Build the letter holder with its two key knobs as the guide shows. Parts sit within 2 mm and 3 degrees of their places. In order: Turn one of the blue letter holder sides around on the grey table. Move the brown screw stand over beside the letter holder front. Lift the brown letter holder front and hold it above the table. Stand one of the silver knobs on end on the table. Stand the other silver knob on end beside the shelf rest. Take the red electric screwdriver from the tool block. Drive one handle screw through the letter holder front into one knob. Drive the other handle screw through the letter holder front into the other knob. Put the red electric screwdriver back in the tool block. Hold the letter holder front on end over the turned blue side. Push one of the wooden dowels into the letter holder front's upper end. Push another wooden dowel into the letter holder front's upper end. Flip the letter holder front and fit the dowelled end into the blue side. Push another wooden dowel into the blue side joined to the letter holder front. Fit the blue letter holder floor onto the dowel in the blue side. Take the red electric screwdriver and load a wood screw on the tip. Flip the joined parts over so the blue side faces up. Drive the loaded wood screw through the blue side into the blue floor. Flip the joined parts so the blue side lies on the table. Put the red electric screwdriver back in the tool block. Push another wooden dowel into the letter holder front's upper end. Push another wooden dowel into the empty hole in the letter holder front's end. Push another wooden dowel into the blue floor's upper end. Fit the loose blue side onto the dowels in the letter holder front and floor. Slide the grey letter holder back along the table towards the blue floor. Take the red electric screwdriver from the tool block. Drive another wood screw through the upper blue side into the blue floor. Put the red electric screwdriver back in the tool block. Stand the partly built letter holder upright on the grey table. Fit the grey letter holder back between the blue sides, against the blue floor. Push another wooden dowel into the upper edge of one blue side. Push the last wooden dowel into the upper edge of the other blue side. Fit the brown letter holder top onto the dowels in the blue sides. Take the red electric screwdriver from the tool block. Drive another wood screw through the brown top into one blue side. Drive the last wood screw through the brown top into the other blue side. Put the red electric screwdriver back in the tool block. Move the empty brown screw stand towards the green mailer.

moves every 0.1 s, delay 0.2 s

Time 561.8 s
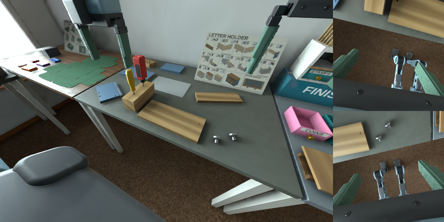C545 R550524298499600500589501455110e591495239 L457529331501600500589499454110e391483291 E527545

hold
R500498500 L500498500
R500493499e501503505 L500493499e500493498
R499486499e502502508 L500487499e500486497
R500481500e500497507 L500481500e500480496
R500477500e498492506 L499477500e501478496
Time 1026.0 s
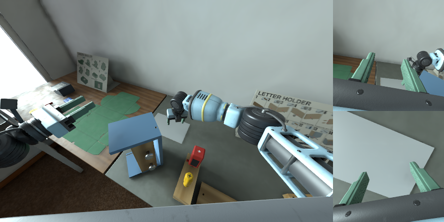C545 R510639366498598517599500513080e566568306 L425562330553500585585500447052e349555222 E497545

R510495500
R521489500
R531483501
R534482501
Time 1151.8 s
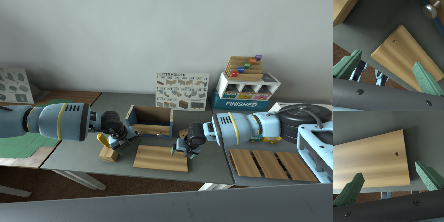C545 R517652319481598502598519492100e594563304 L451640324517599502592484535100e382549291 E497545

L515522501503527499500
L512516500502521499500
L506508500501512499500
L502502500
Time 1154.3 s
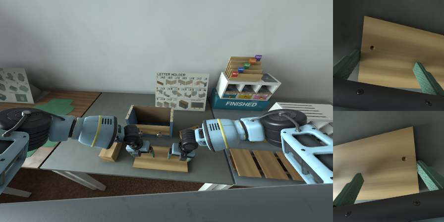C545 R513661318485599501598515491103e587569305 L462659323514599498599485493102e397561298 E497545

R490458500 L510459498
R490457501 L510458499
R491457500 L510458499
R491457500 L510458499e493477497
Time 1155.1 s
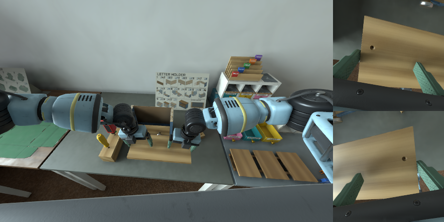C545 R512626318485599502598515491103e593548306 L462625323515599499599485493103e389539295 E497545

R491457500 L510458499
R491458502 L510459500
R492462510 L511462509
R493467522e500485499 L512468521e508488503
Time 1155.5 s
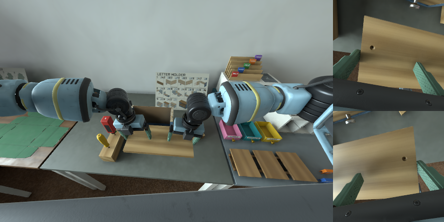C545 R512609319485599502598515491103e595539305 L462608324515599499599485492103e387531293 E497545

R495479535500500505500e496492501 L514480534499500496500e516495509
R496490544 L515491543e522504514
R497496548500500504500 L516496547e526509516
R497497548 L516498547e529511516
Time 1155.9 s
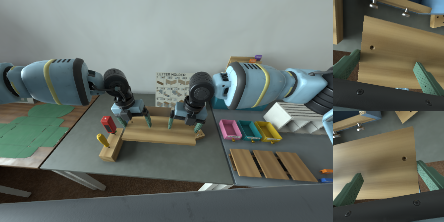C545 R513599330485599501598515491103e594536305 L464598335515599498599485492103e393529297 E497545

R497496548 L516497546e532510515
R496496547 L516497545e536511515
R496498544 L516499543e539513514
R496499541 L516501541e541514512
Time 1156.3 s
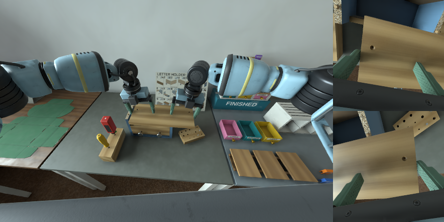C545 R516598348485599500598515490103e589537307 L466597353515599497599485492102e403532301 E497545

R495508532 L515509531
R493520521 L514520519
R491524510 L512524509
R490523503 L511524502
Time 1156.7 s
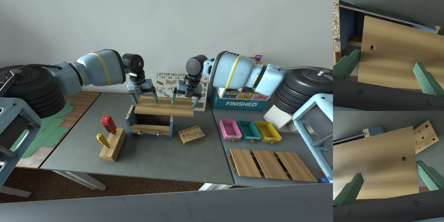C545 R518601365484599500598516490103e580540311 L468600370515599497599485492102e419538306 E497545

R490515499 L511516499
L511506498
hold
hold
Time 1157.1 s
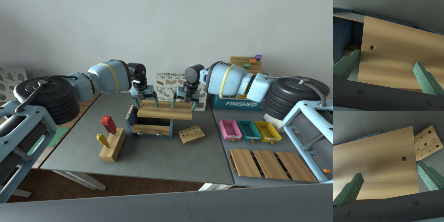C545 R518611368484599500598515490103e578546311 L468610373515599498599485492102e423544307 E497545

R480500500500499504500 L501500498
R469501502500498504500 L490501500499500496500
R462501502 L483502501
R461501502 L482502500499500497500
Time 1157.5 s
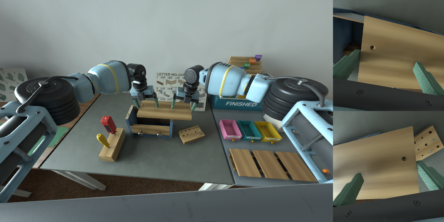C545 R517611368484599500598516490103e577547312 L467610373515599498599485492102e422544307 E497545

R462501501500499504500e471502503 L483501500
R463501501e471502502 L484501500500500497500
R464502502501498504500e472504501 L485503500500499497500
R466505501 L488505500
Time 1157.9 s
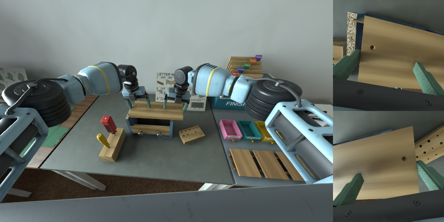C545 R505613370484599499598516491103e566548314 L455612374515599497599485493102e416546306 E497545

R475506500500499504500 L497506500
R485506499 L506507499
R490506498 L511507499
R491506498 L512506499
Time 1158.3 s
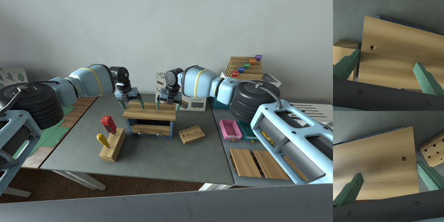C545 R496617371484599499598516492103e555551314 L446615375515599497599485495102e411547305 E497545

R490507498 L512506499
hold
hold
hold
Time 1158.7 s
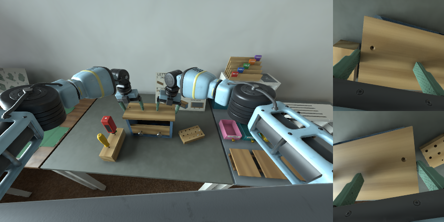C545 R496618371484599499598516493102e554552314 L446617375513599497599486495102e412548306 E497545

R491501500 L512501501
R491501501 L512501502
R490501501 L511501502
R489501500 L510501501
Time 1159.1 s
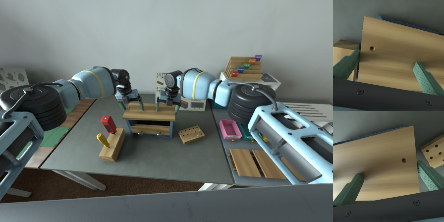C545 R496618371483599499598517492102e554552314 L446617375513599497599486495102e412549306 E497545

R489501499 L510501499
R489501498 L510502498
R490501497 L511502498
R491501497 L512502497
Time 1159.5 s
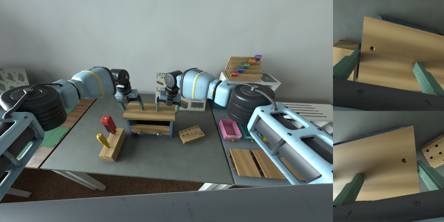C545 R496618371483599499598517492102e554552314 L445617375514599498599486495102e411548305 E497545

R492501497 L513501498
R493501498 L514501498
R493501499 L514501499
R493501500 L513501500
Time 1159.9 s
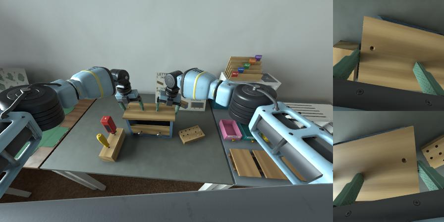C545 R496618371483599500598517493102e555552314 L446617375513599498599486495102e411548305 E497545

R492501501 L512501501
R491501501
R491501500 L512501500
R491501499 L511501499
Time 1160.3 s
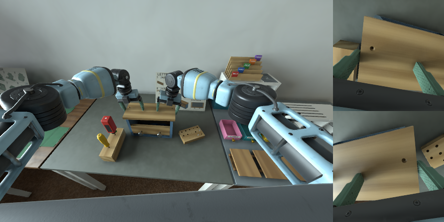C545 R496618371483598499598517492102e555552314 L446617375514599497599486495102e412548306 E497545

R491501498
L512501499
hold
hold
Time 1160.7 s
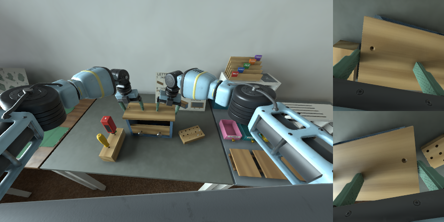C545 R496618371483599499598517492102e555552314 L446617375514599497599486495102e412548305 E497545

R491504499 L512504499
R491506499 L512507499
R491509499 L512510499
R491512499 L512512499
R491514499 L512514499
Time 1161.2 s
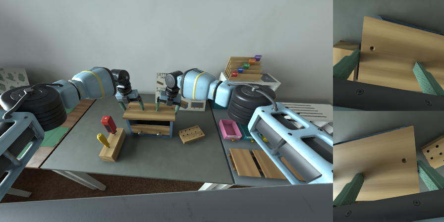C544 R496619372482598500598518493102e555553315 L445617376514599498599486494102e412549306 E497545

R491517499 L512516499
R491519499 L512519499
R492521499 L512521499
R492521499 L512521499
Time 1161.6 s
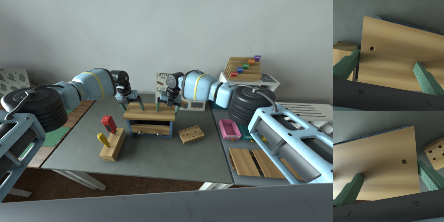C544 R495620373478597501597522493102e556554315 L445618377516599499598484494103e412550307 E497545

hold
hold
hold
R495510499499500497500 L507510500499500501500
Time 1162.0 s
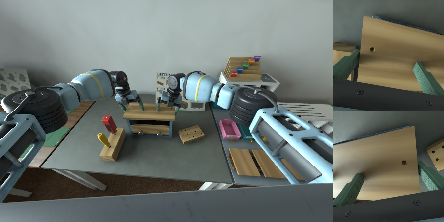C544 R495620373475597501597525493102e557555316 L445619377519598499598481494103e411551307 E497545

R498503500500500499500 L502502500500500500500
R503501500500500499500e506494500 L497500500
R506500500 L494500500
R507500500 L494500500
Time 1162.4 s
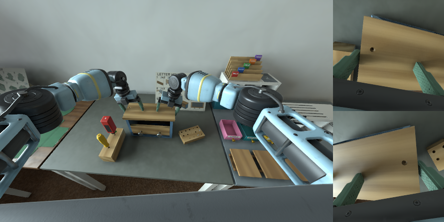C545 R496619370474597501596526493101e560554313 L445618374520598499598480494101e408550304 E497545

L497500500
hold
hold
R500503499
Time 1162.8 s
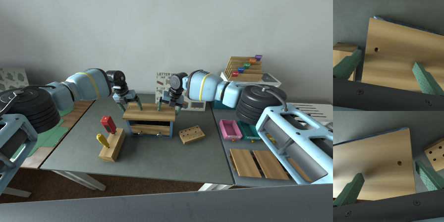C545 R497619371475597501597525493100e561553314 L444617375519598499598481494100e407549304 E497545

hold
L500504499
L500505499
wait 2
R500500499 L499501500
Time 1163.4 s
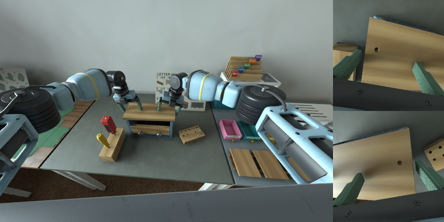C545 R497619371476597501597524493100e561553314 L444618375519598499598481494100e407550304 E497545

R502491499 L498492499
R505482499500499500500 L497480499
R506478499502494500500 L497475499
R508480499504489501469 L497478499
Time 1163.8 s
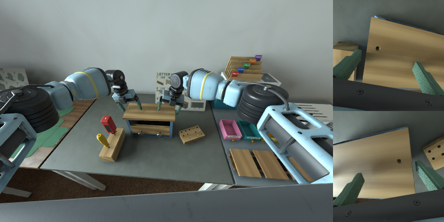C545 R498616370476597501597524493100e562552314 L443615375519598499598481494100e407549304 E497545

R508488499506483501500 L498488500e498490499
R508497499508478501460
R507501499508476502460
R507500500508476502460e513500498 L500501500
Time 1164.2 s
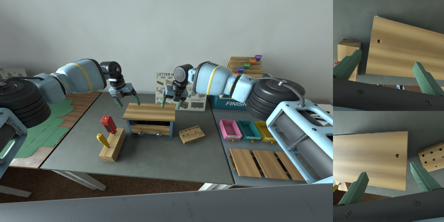C545 R501609370474597503596525514075e568548313 L442607375519598499598481494100e405543303 E497545

R506501499509476502460
R506501499509477502462
R507501499508477502500
R507501499508476501500
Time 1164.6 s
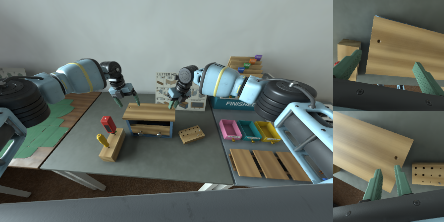C545 R504608370469595506583523550017e574548312 L442607374519598499598481494100e405543303 E497545

R508503499509476501500
R508504499509476502500
R509506499508476502500e510505496
R508507499508476502500
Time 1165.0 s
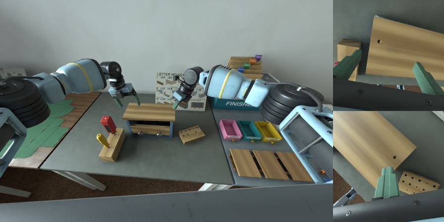C545 R508609369464593507555516582000e581552310 L442607374519598499598481494100e405543303 E497545

R508508499508477502500
R508509498508477501500
R508506499508480501500
R506505499506484501500
